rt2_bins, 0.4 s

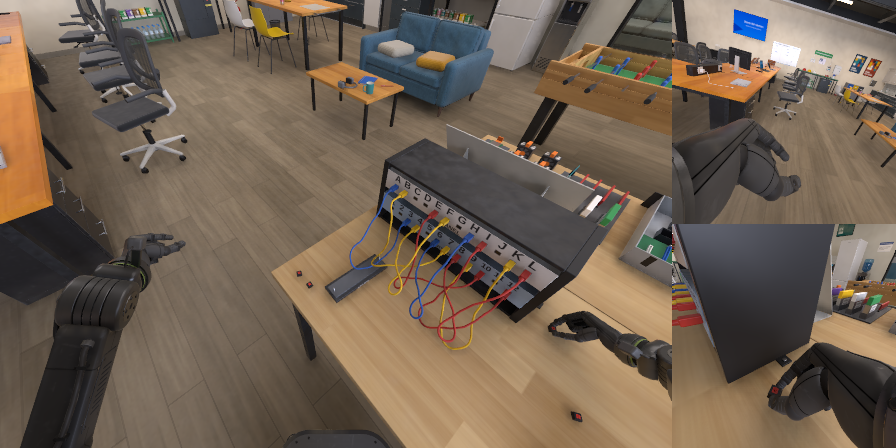R 375 -548 25, 19 56 -81, 95 -32 0, 4, tips 13 27 105, 13 49 106, 6 37 55, -8 35 49, -18 34 45. L 470 335 257, 72 -38 -57, -47 -88 0, 12, tips 13 -22 104, 13 -57 105, 6 -37 62, -8 -34 55, -18 -33 50. Base. Head 0 48. Camera 130 -1 688, 67 0 -74, 0 -100 0

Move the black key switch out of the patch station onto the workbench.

0 128 127 120 128 127 130 247 127 120 130 126 135 131 128 128 129 128 128 129 128 128 128 128 128 128 128 128 128 218 128 128 128 128 128 128 128 128 128 128 128 128 128 128 128 128 128 128 128 128
